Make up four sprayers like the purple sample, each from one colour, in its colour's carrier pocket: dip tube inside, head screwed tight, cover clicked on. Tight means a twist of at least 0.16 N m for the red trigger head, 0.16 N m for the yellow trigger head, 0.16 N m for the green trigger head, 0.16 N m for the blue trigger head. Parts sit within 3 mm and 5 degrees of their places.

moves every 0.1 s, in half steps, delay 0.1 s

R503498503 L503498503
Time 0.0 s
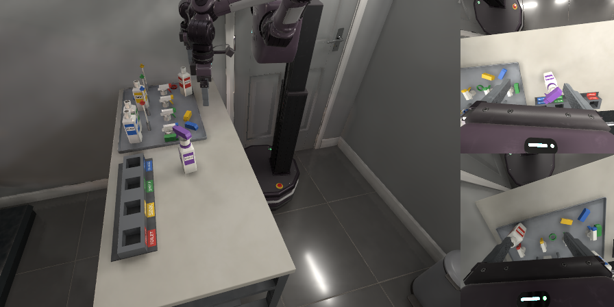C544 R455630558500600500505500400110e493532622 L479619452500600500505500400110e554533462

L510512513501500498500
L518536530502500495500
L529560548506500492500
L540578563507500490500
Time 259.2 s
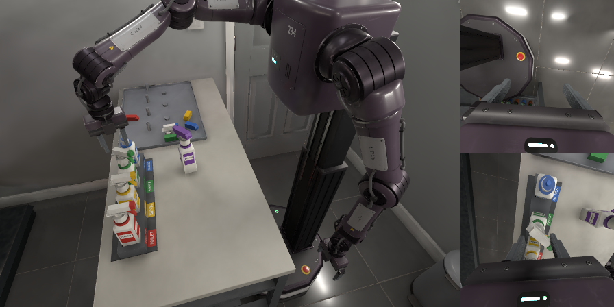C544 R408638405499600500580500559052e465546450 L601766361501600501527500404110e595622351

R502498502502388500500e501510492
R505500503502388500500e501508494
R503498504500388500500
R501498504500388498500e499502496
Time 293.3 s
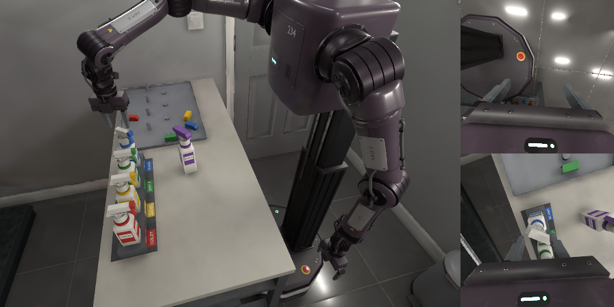C544 R401638433500600500599500517052e462544472 L601766361501600501527500404110e596622351

R502498502500388502500e501498492
R502498502500390502500e499506496
R502500502500390500500e499508494
R502498502500388500500e499504496
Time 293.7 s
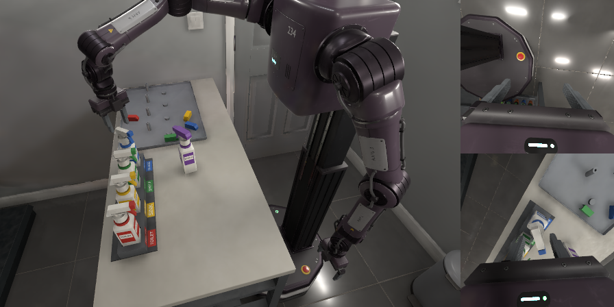C544 R401638433499600500551500586052e462543472 L601766361501600501527500404110e596622351

R504500501500388502500e499504496
R502500502500390502500e499504496
R502498502502390500500e501500492
R502498502502388500500e501500494
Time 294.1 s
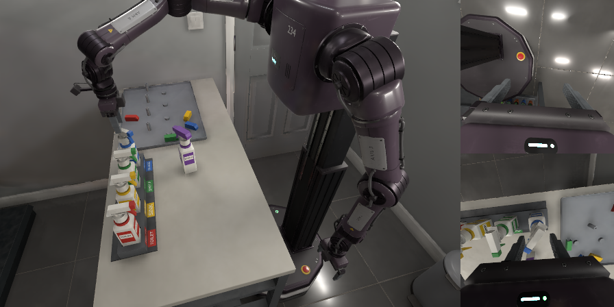C544 R401638433499600500459500591052e462544471 L601766361501600501527500404110e595622351

R504498501500388500500e500504498
R502498502500388500500e500502498
R502498502500388500500e499504496
R502498502500388500500e499506496
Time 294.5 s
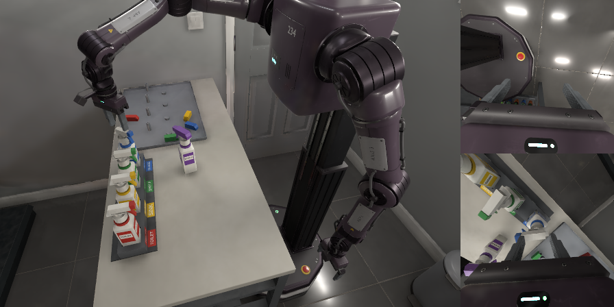C544 R401638433499600500404499527052e462544471 L601766361501600501527500404110e596622351

R502500502500390500500
R502504502500398500500e501496494
R504508501500408500500
R502520502500426500500
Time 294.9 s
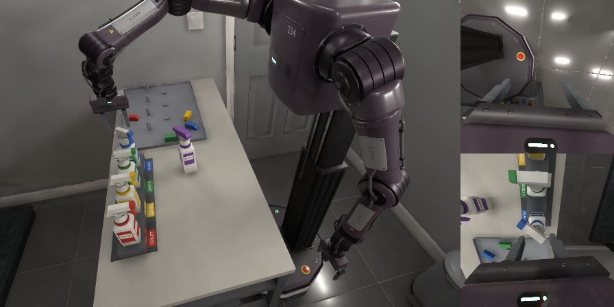C544 R401639433500600500409499459052e462543471 L601766361501600501527500404110e596622351

R500526500500442502460
R502522502500462500460
R502514502500480500460
R502506502500492502460
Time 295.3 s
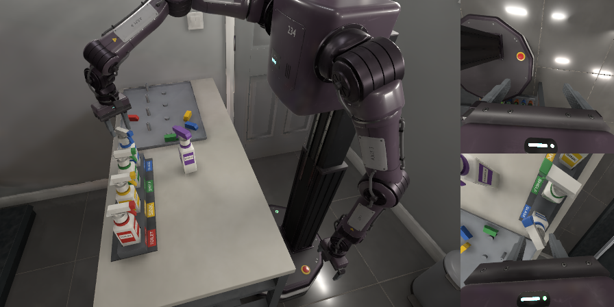C544 R401644433500600500432500427041e462543469 L601766361501600501527500404110e596622351

R505500503500498500467
R502498502500500500500
hold
hold
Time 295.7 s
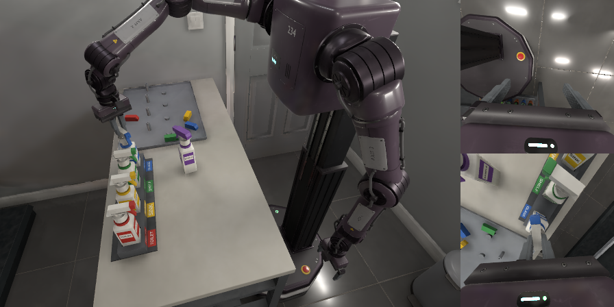C544 R401645433499600500433500425016e462544469 L601766361501600501527500404110e596622351

hold
R502498502500522500500
R502498502500548500500
R502498502498568500500
R502498502498586500500
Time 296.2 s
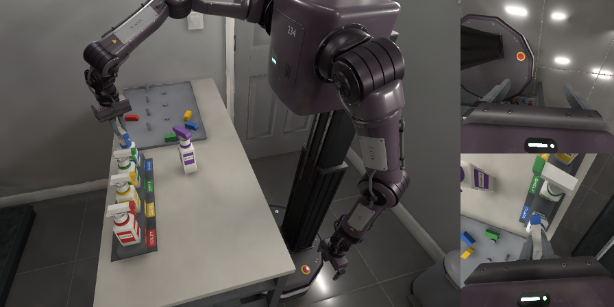C544 R401645433500600500421500439016e462545469 L601766361501600501527500404110e596622351

R502498502498598500500
R502498500498604500500
R502498500498606500500
R502500500498606502500
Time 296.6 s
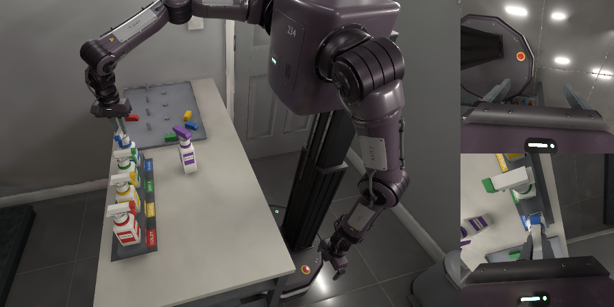C544 R401645433500600500401500517016e461551471 L601766361501600501527500404110e596622351

R502500500498606502500
R500498500498606502500
R500498500498606502500
R500498502498608502500e498506500
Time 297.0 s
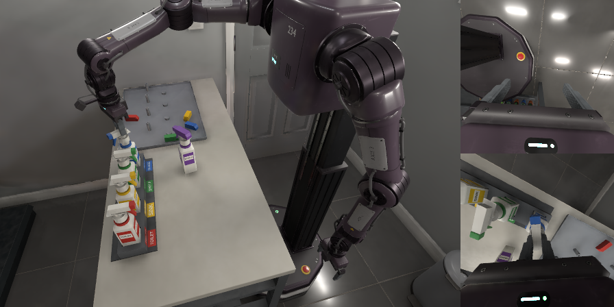C544 R402645433500600501446500584016e461555472 L601766361501600501527500404110e596622351

R500498502498608502500e500496498 Le500500500
R500500502498606502500e498496498
R500500500500606502500 Le507500491
R500500500500608502500e499500494
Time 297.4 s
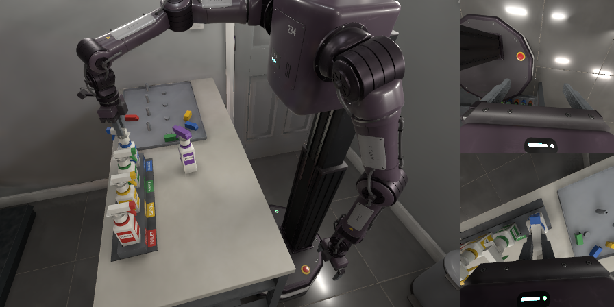C544 R402645433500600500515500599016e461555472 L601766361501600501527500404110e594622353

R500500502500608502500
R500498502500606502500e502500498
R501498504500606502500e500500498
R503498504500606502500e500500500
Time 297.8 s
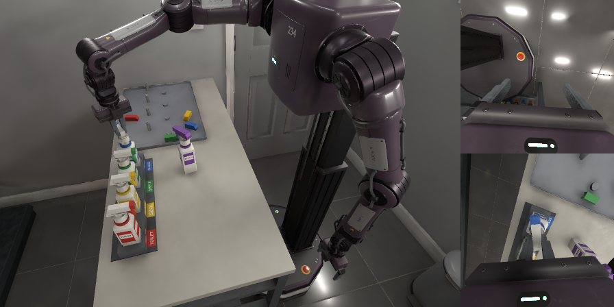C544 R401645432500600500583500556016e461555471 L601766361501600501527500404110e596622351

R503498504500608502500e498494498
R502498502500608502500
R502498502500608500500e501504494
R502500502500608500500e501498492
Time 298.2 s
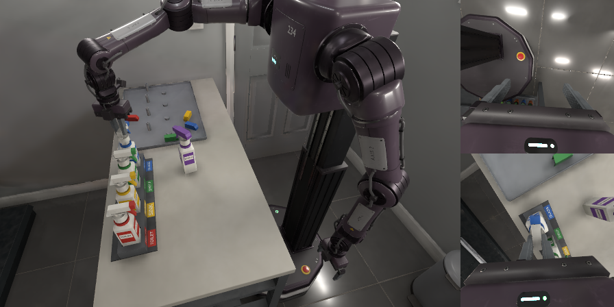C544 R401645432500600500597500477016e461555472 L601766361501600501527500404110e596622351

R502498502500606500500
R502498502500606500500e501504494
R503500504500608500500e499496494
R503498504500606502500
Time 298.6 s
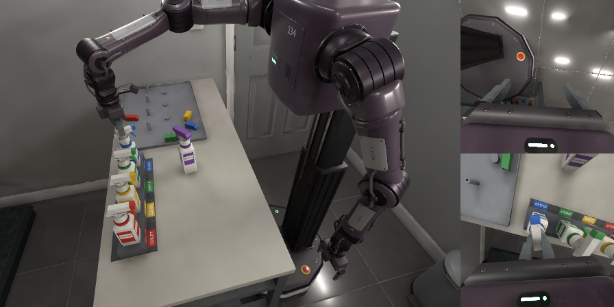C544 R401645432500600500540500408016e461555472 L601766361501600501527500404110e596622351

R502498502500598502500
R500500502500588500536
R502500502500566500500
R502498502500544502500e500500500
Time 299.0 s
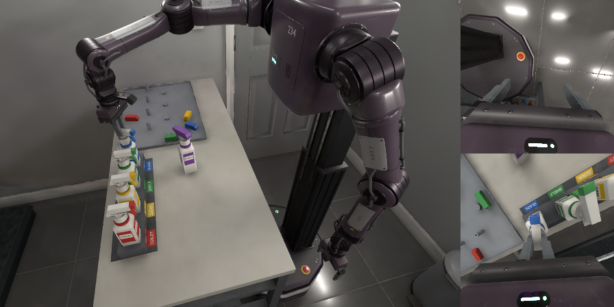C544 R401645433500600500470500405016e461558472 L601766361501600501527500404110e596622351

R502498502500522502500
hold
hold
hold
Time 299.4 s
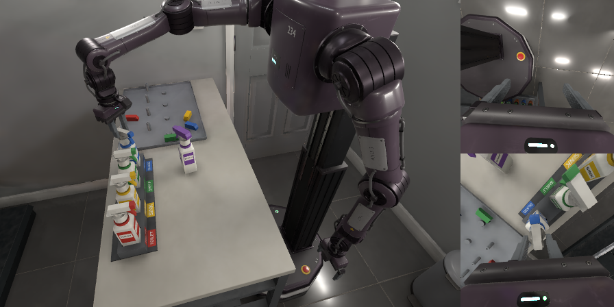C544 R401645433499600500456500410050e461558472 L601766361501600501527500404110e596622351

hold
hold
R504482501500476500500
R504468501500450500500
R502466502500422500500e501460496
